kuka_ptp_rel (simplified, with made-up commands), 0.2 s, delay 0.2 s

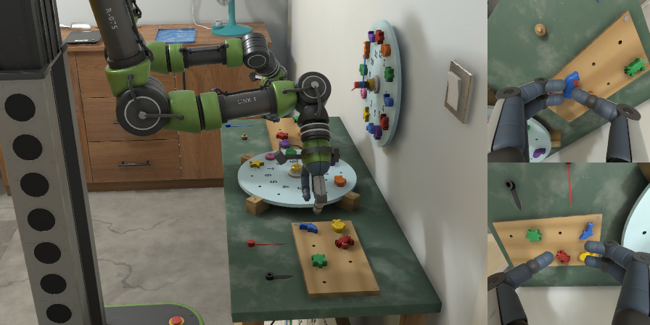R joints -6 4 92 -43 -98 -89, 493 -261 95, 1 -5 -100, 0 100 -5, 41, tips 0 -29 129, 12 29 131, -12 29 130. L joints 1 -8 102 -32 -61 -131, 473 289 77, 5 5 -100, 73 68 7, 8, tips 0 12 130, 12 -13 131, -12 -13 131. Torso joints 746. Base. Camera 277 -1315 728, 6 89 -44, 100 -7 -1

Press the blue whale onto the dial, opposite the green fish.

R: PTP_REL {A1 3.16, A2 0.44, A3 -2.97, A4 0.09, A5 3.76, A6 -0.40}
R: GRIP(41.0)
L: PTP_REL {A1 -7.21, A2 0.51, A3 -0.06, A4 -1.23, A5 -1.86, A6 2.27}
L: GRIP(0.0)
